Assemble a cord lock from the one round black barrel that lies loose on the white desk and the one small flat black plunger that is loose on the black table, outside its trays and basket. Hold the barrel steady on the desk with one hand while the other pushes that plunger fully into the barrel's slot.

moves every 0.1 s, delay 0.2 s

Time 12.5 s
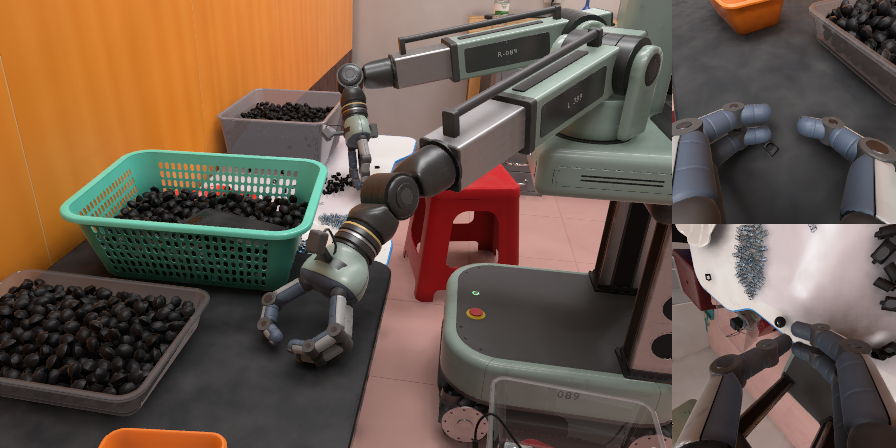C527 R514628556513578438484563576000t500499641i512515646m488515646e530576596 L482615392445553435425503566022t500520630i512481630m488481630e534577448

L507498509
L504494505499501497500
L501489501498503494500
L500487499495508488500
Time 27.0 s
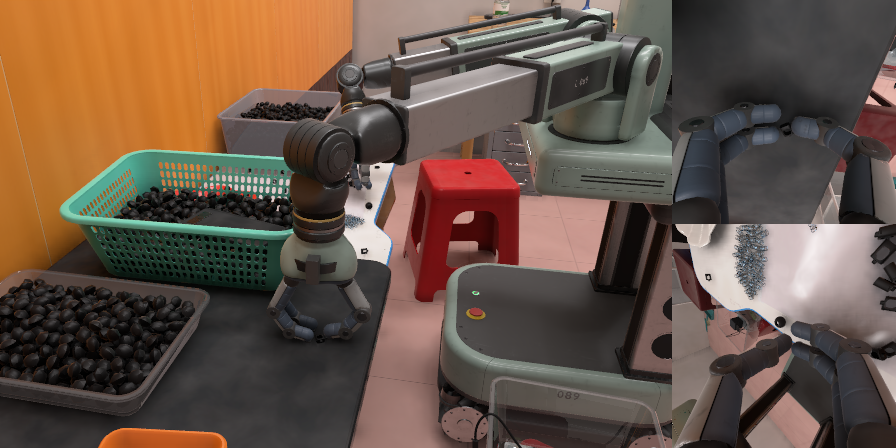C527 R514628556513578438484563576000t500499641i512515646m488515646e530576596 L492618403498600499599501484008t500515629i512490630m488489630e511557421

Lt500499500m500501500
Li500501500
hold
Lt500499500
Lm500501500
Li500501500
Lt500499500
hold
Lm500501500
hold
Li500501500
Lt500499500
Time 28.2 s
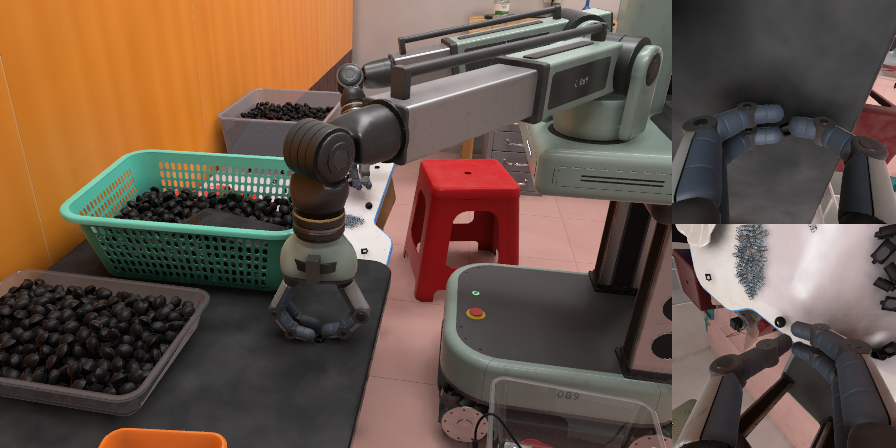C527 R514628556513578438484563576000t500499641i512515646m488515646e530576596 L492618403498600499599501484005t500513629i512491630m488491630e511557421

hold
hold
Lm500501500
hold
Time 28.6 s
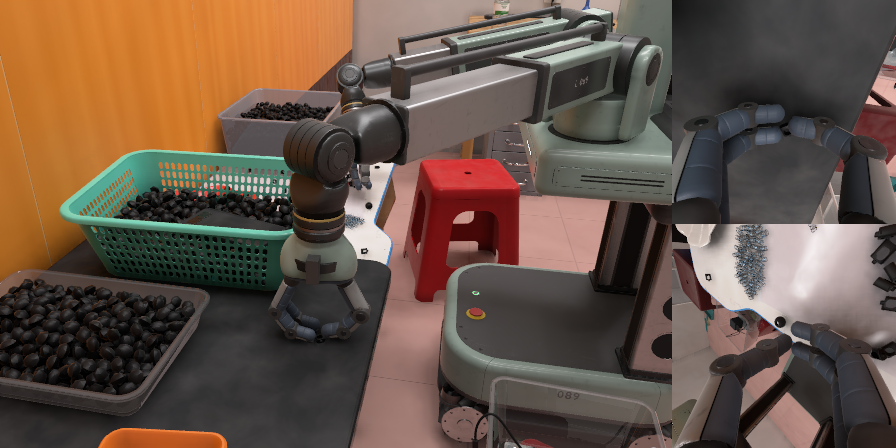C527 R514628556513578438484563576000t500499641i512515646m488515646e530576596 L492618403498600499599501484004t500513629i512492630m488491630e511557421

L500497501
L500493501
L500487501
L500483500i500501500m500502499
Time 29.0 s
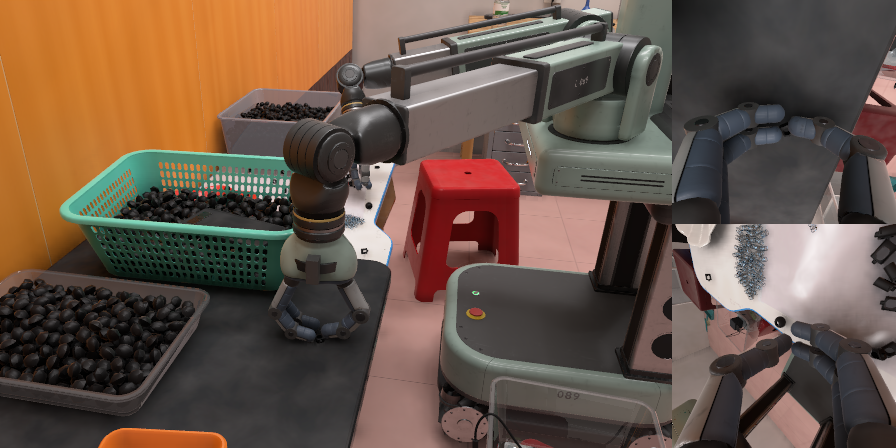C527 R514628556513578438484563576000t500499641i512515646m488515646e530576596 L492618403498600499599501484004t500512629i512492630m488491630e511557421

L500484500
hold
Lt500499499
hold
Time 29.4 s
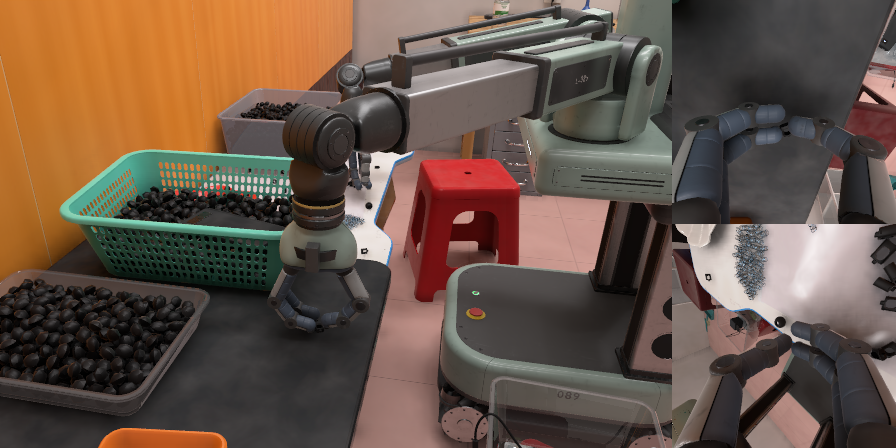C527 R514628556513578438484563576000t500499641i512515646m488515646e530576596 L492614403498600499599501484003t500512629i512493630m488491630e511553421

Lm500501500
hold
L501498501
Re500500500 L501495501e500496499
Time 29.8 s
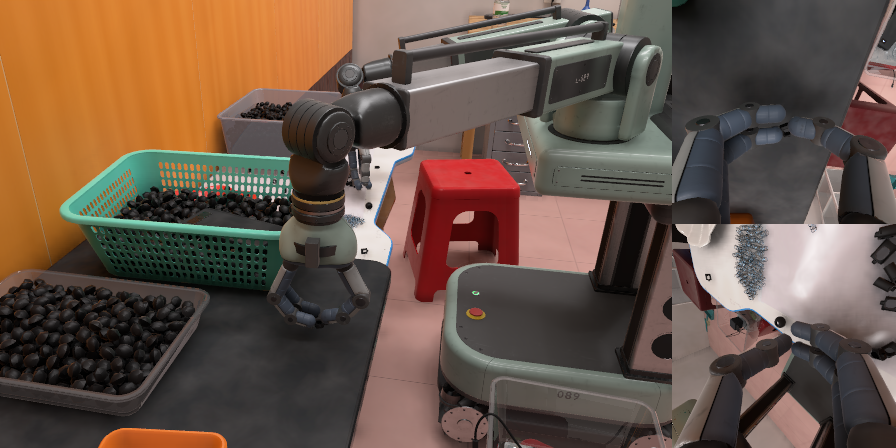C527 R514628556513578438484563576000t500499641i512515646m488515646e530576596 L492613403498600499599501484003t500512629i512493630m488491630e511552421

R500500501e500499500 L500491501e500493500
Re500499500 L500487501e500489499
Re499498500 L500485501e499486499
R500500500e499498500 L500482501e500483499
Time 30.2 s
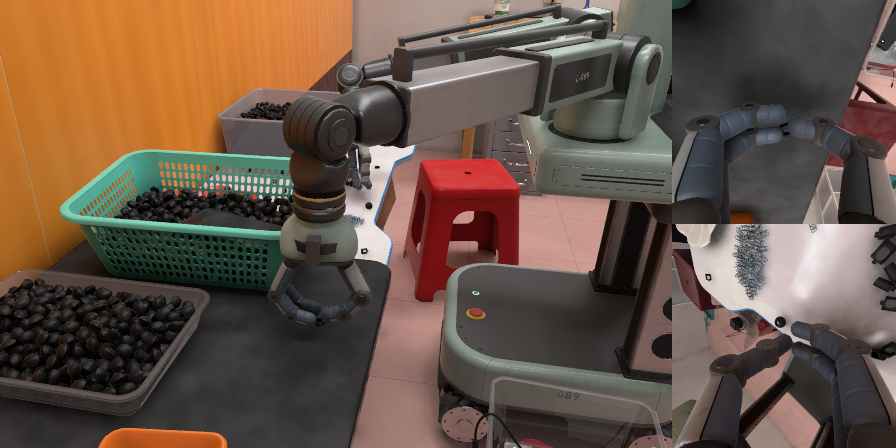C527 R514628556513578438484563576000t500499641i512515646m488515646e530575596 L492612403498600499599502484003t500512629i512493630m488491631e511551421

Re499497500 L500478500e500479499
Re499497500 L500476500e500478499
Re499496500 L500474500e500476499
Re499496500 L500474501e500475499
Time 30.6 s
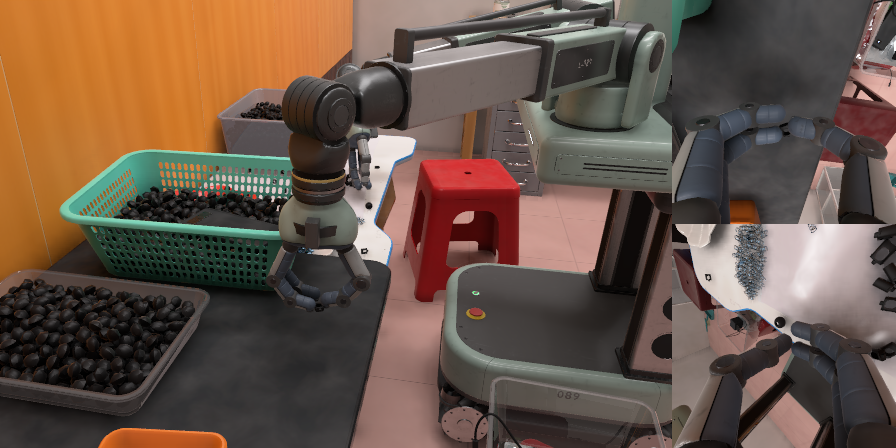C527 R513628556513578438484563576000t500499641i512515646m488515646e530575596 L492607403498600499599502484003t500512629i512493630m488491631e511545421

Re499496500 L500473501e500475500
Re499496500 L500475501e500476500
Re499496500 L500476501e500477499
Re499495500 L501477501e500478499
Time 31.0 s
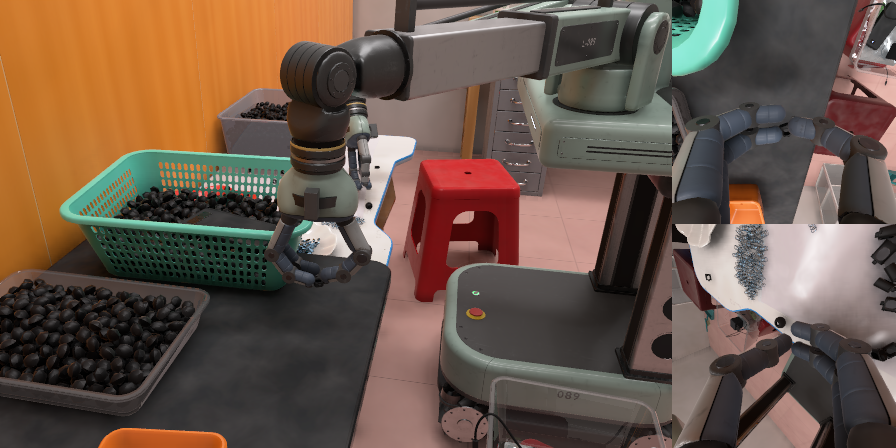C527 R513628556513577438484563576000t500499641i512515646m488515646e530573596 L492597403498600499599502484003t500512629i512493630m488491631e511536421

Re499496500 L501480501e500480499
R500499501 L500483500t500499500m500502498
Re500497500 L500486500e500488499
R500498501 L500489500
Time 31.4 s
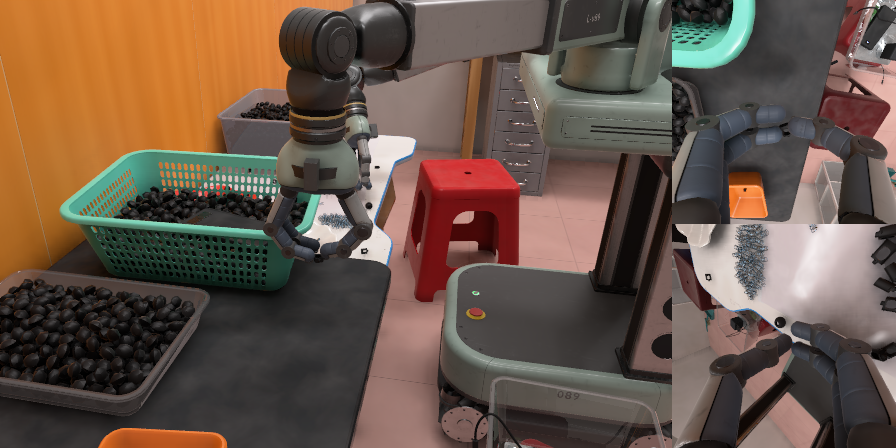C527 R513628556513577438484563576000t500499641i512515646m488515646e529572596 L492589403498600499599502484003t500512629i512493630m488491631e511528421

hold
hold
hold
hold
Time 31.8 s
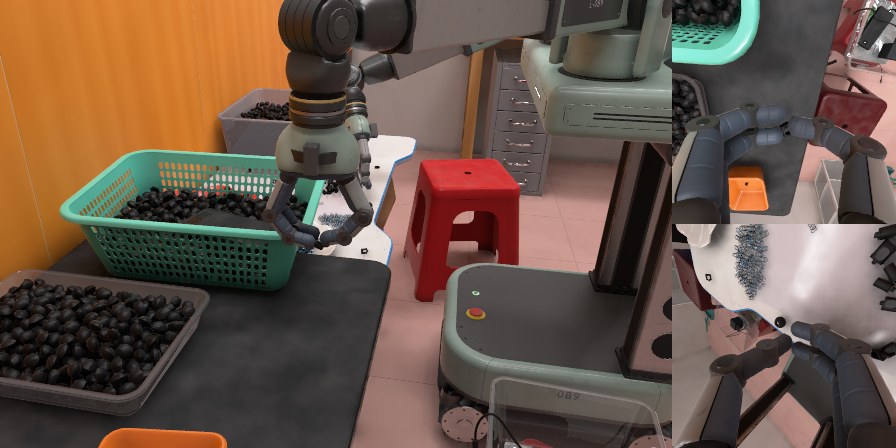C527 R513628556513578438484563576000t500499641i512515646m488515646e529571596 L492585403498600499599501484002t500512629i512493630m488492629e511525421

L500498501
hold
Lm500501501
hold
hold
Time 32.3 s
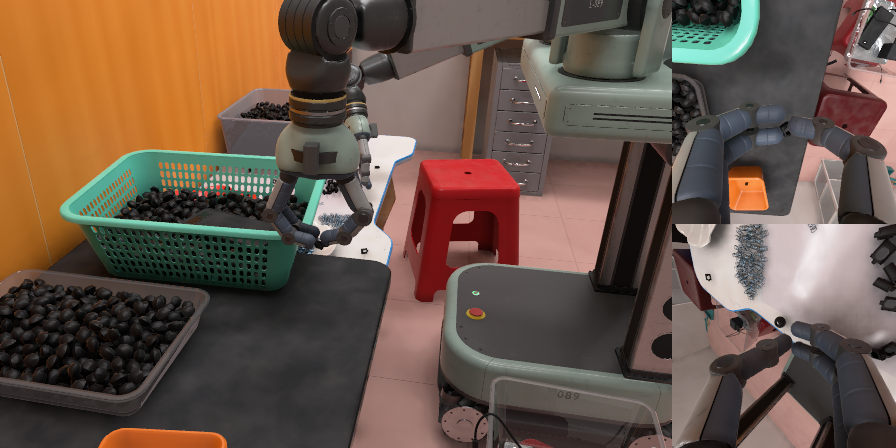C527 R514628556513578438484563576000t500499641i512515646m488515646e529571596 L492585403498600499599501484002t500512629i512493630m488492629e511525421

hold
hold
hold
L502508502
L504519504
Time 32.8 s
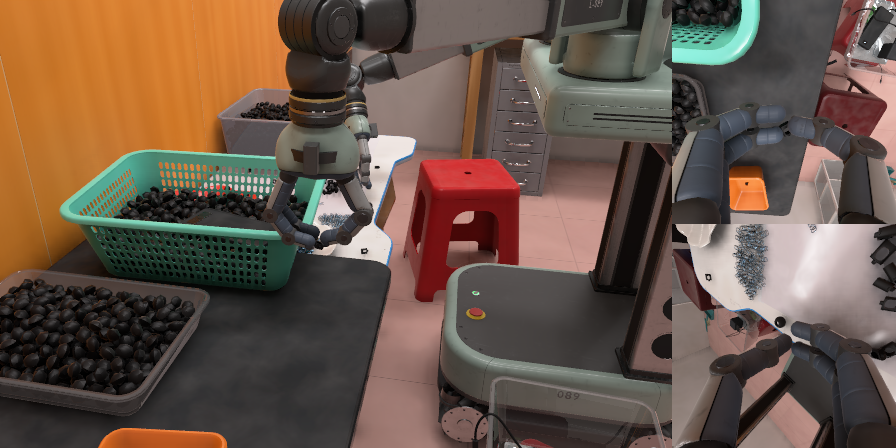C527 R513628556513578438484563576000t500499641i512515646m488515646e529571596 L492585403498600499599501484003t500512629i512493630m488492630e511525421

L507533505
L508542506
L508546506
L507544506
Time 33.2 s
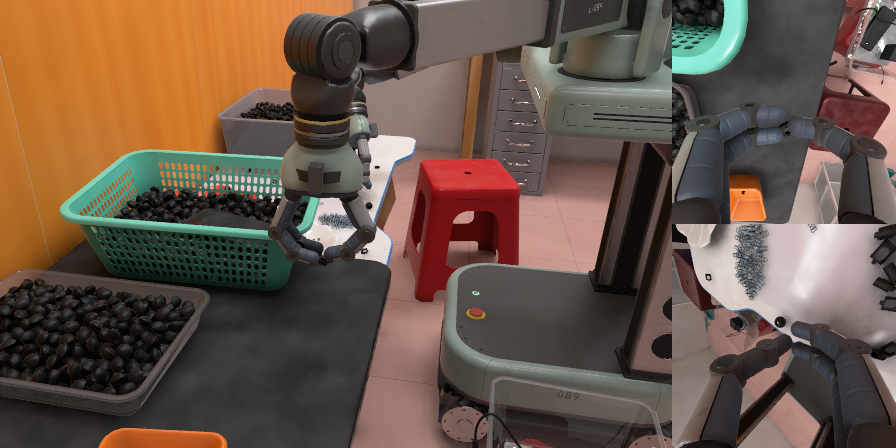C527 R514627556513578438484563576000t500499641i512515646m488515646e529571596 L493593404498600499599501484003t500512629i512493630m488492630e512530422

L506538505
L504531503
L503524502
L502518502
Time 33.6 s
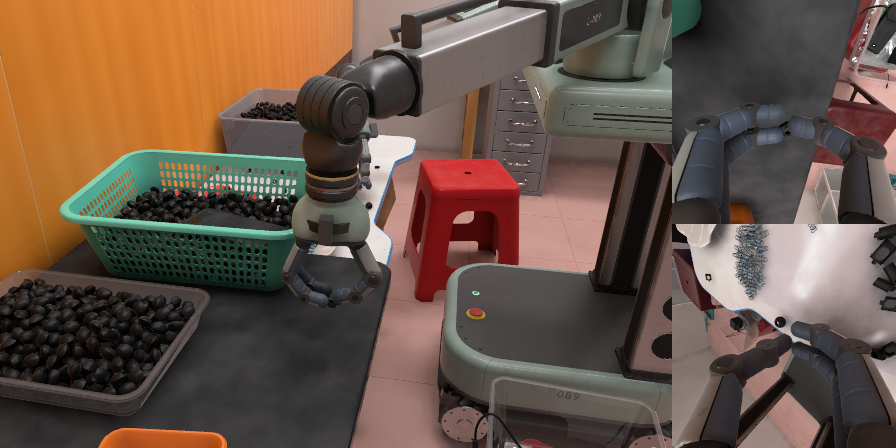C527 R514627556513578438484563576000t500499641i512515646m488515646e529571596 L496609406498600499599501484003t500512629i512493630m488492630e514543423

L501514502
L500510501
L500508501
L500506501
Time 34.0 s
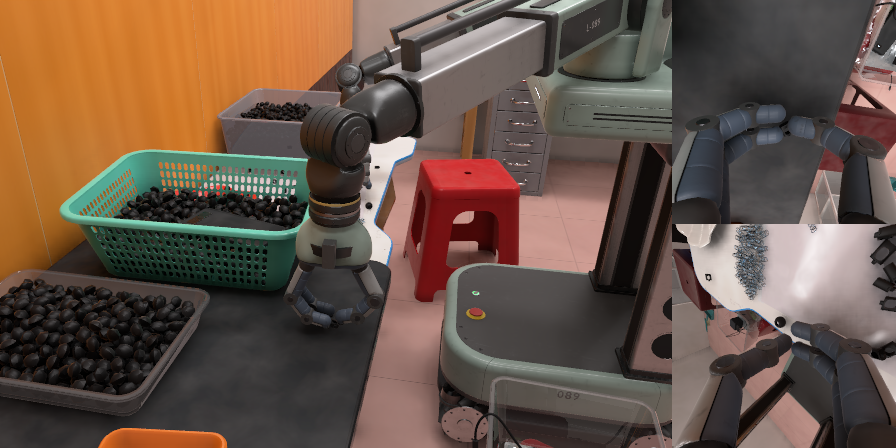C527 R514627556513578438484563576000t500499641i512515646m488515646e529571596 L496615406498600499599502484003t500512629i512493630m488492630e515550424

hold
hold
L500499500
hold
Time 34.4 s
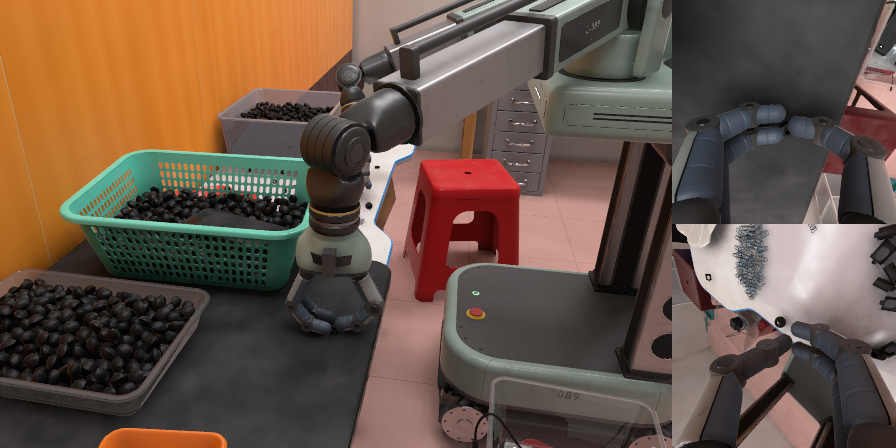C527 R514627556513578438484563576000t500499641i512515646m488515646e529571596 L496618406498600499599501484003t500512629i512493630m488492630e515552424

hold
hold
Lt500501500m500501500
Lt500502500i500498500m500498500
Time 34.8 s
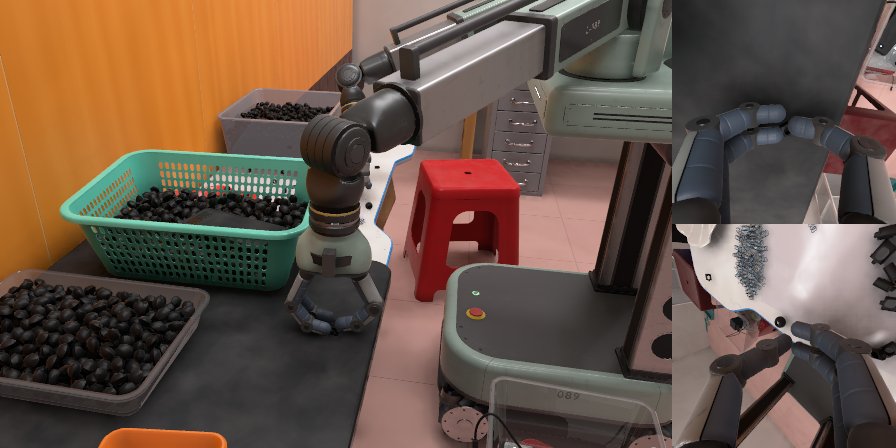C527 R514627556513578438484563576000t500499641i512515646m488515646e529571596 L496618406498600499599501484002t500512629i512493630m488492630e515552424

Lt500505500i500495500m500495500
Lt500509500i500489500m500488500
Lt500506500i500490501m500490500
Li500492501
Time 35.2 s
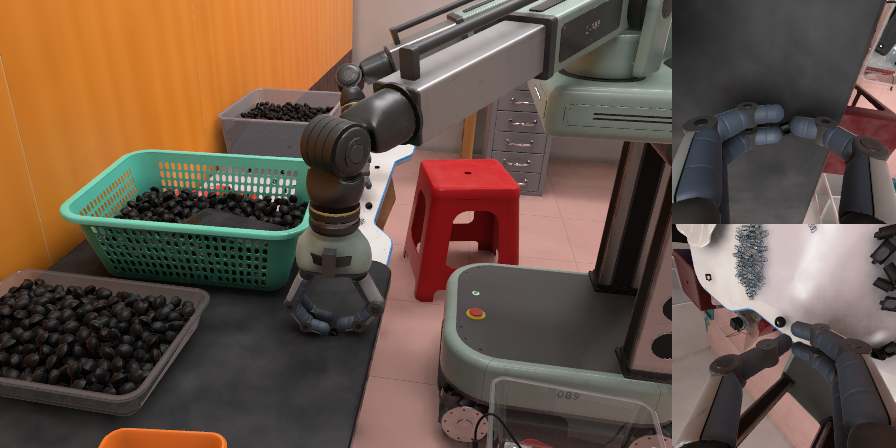C527 R514627556513578438484563576000t500499641i512515646m488515646e529571596 L496618406498600499599501484008t500515630i512490630m488489630e515552424

hold
hold
hold
hold
L500498501
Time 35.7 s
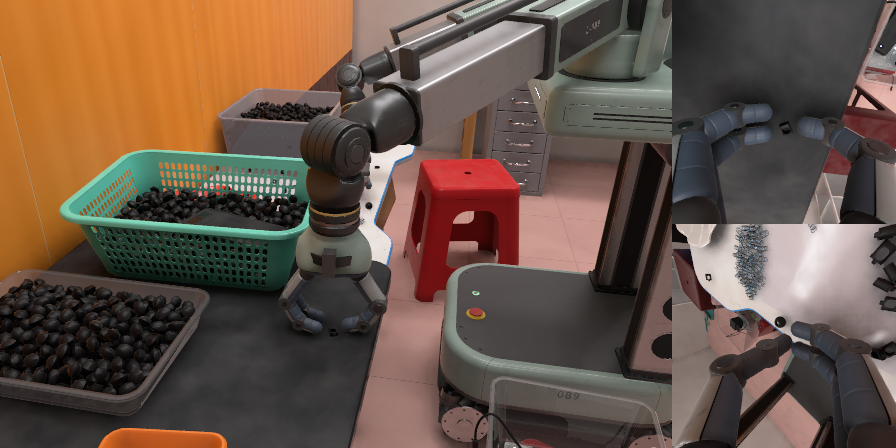C527 R514627556513578438484563576000t500499641i512515646m488515646e529571596 L496618406498600499599501484022t500520630i512481631m488481630e515552424

hold
L500497501
hold
L500497500
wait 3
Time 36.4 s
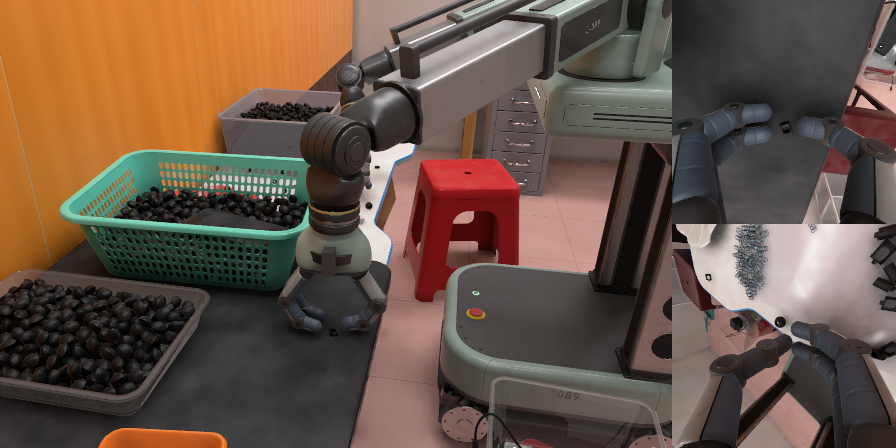C527 R514627556513578438484563576000t500499641i512515646m488515646e529571596 L496617406498600499599501484022t500520630i512481631m488481630e515552424

L501499501500501500500
L501499501500505500500
L501500501500509500500
L501501501500509500500
hold
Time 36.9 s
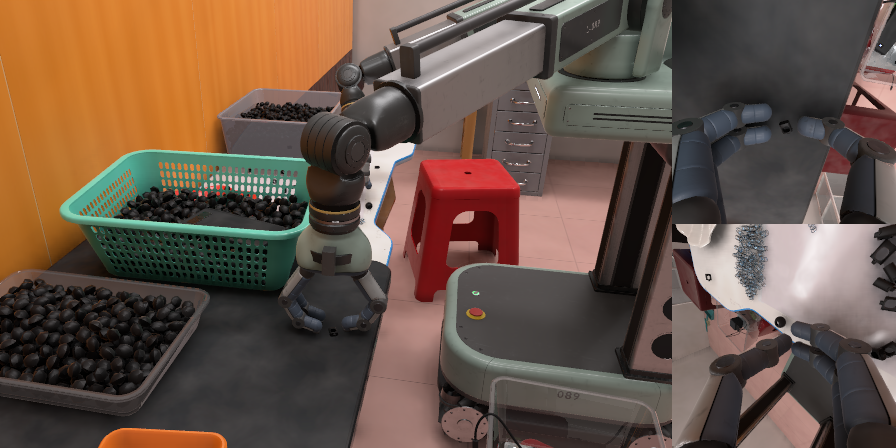C527 R514627556513578438484563576000t500499641i512515646m488515646e529571596 L496617406498600499598501482022t500520630i512481631m488481630e515552424

L500501501
hold
L500500500
L500500500
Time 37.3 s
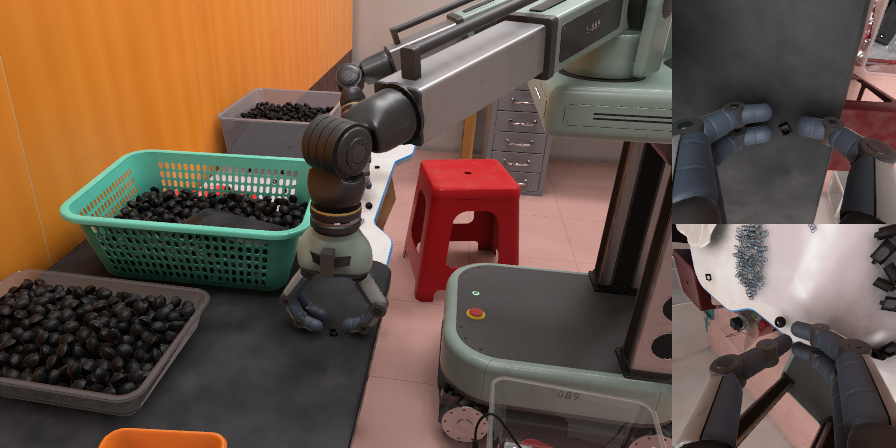C527 R514627556513578438484563576000t500499641i512515646m488515646e529571596 L496618406498600499597502475022t500520630i512481631m488481630e515552424

L500501500
hold
L500502501
hold
L500499500
hold
hold
Lt500500501
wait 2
Lt500495501i500505500m500505500
L500500501t500495500
Li500505500m500505500
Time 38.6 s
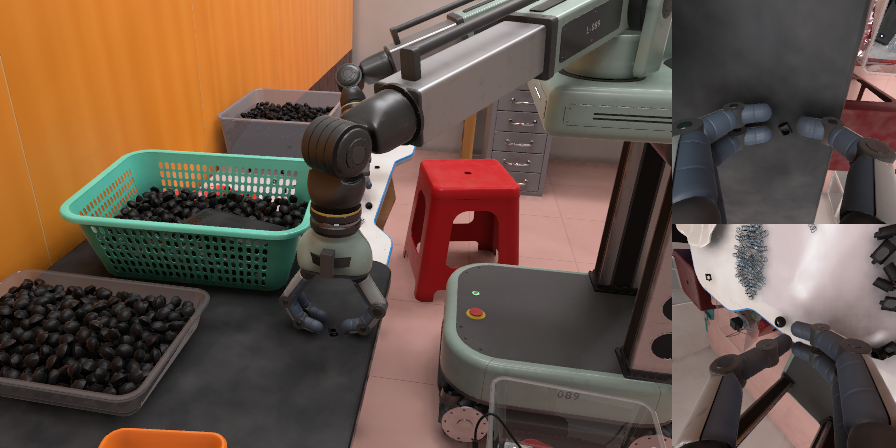C527 R514627556513578438484563576000t500499641i512515646m488515646e529571596 L496618406498600499597501475022t500520629i512481631m488481630e515553424

L500501501t500497500i500505500m500505500
Li500505500m500505500
Lt500498500i500505500m500505500
Lt500497500i500505500m500505500
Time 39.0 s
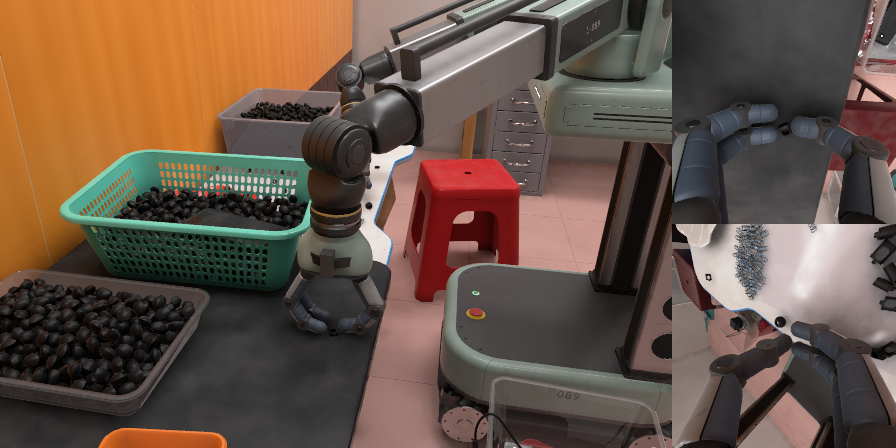C527 R514627556513578438484563576000t500499641i512515646m488515646e529571596 L496618406498600499597501475012t500515629i512486630m488486630e515553424

Lt500497500i500505500m500505500
Lt500496500i500505500m500505500
Lt500501500i500499500m500501500
L500500501t500500499i500499500
